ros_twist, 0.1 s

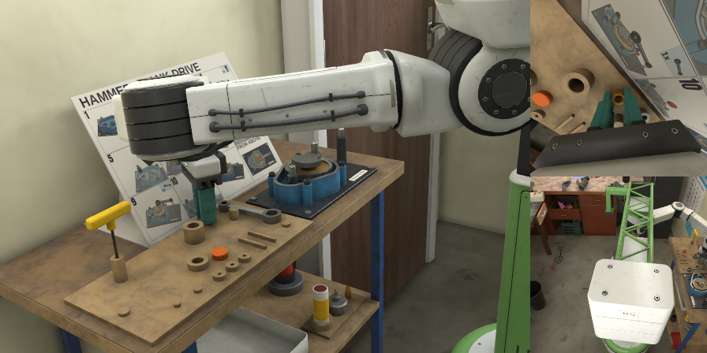R 352 -510 889, 0 0 -100, -40 -92 0, 21. Base. Camera 983 283 1376, -65 -65 -38, -68 73 -7

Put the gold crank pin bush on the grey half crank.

twist: {linear: {x: 0.000, y: -0.001, z: 0.029}, angular: {x: 0.00, y: 0.00, z: 0.00}}
gripper: {position: 0.000}
cmd_vel: {linear: {x: 0.000, y: 0.000}, angular: {z: 0.00}}
